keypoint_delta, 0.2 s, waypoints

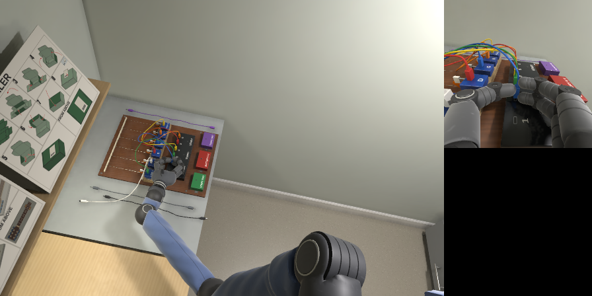R -61 1494 895, 23 29 93, 97 -9 -22, 3, tips 0 -15 159, 15 10 159, -15 10 160. Base. Camera 1557, 10 83 55, 99 -12 0

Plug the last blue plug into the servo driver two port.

R500502497504504499495504501t500514491i500489495m500489494 B500501500
